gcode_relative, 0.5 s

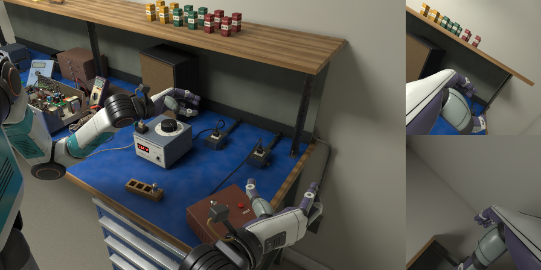R 589 -111 377, 37 93 -4, 93 -36 7, 93, tips 15 -10 122, 21 103 119, 4 105 123, -13 105 119, -28 101 98. L 489 310 327, 92 -21 -32, -25 -97 -9, 48, tips 15 -15 122, 23 -79 123, 6 -78 123, -9 -31 79, -18 -32 70. Camera 365 -499 788, 15 81 -57, 98 -18 0

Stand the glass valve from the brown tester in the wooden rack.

T1 G91 G1 X-0.1 Y0.1 Z0.0
T2 G91 G1 X-4.0 Y-80.6 Z-81.0 A-0.1 B7.1 C-1.7 S44.8
T2 M100 (thumb) -0.7 -3.0 -0.8
T2 M100 (index) 0.0 2.1 0.1
T2 M100 (middle) 0.2 0.0 -0.5
T2 M100 (ring) 0.1 -0.2 0.0
T2 M100 (little) -0.4 -0.9 0.7
